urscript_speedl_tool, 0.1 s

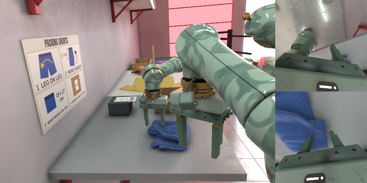R 44 392 809, 0 100 -1, -96 0 29, 57. L 114 254 397, 0 100 -1, -74 1 67, 66. Base. Camera 435, -2 29 96, 100 7 0

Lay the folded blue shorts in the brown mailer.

speedl(in_tool([-0.005, 0.002, -0.075, 0.00, 0.00, 0.00]), a=5) # right
rq_move(122) # right
speedl(in_tool([0.000, 0.000, 0.000, 0.00, 0.00, 0.00]), a=5) # left
rq_move(103) # left
set_base([0.000, 0.000, 0.00])
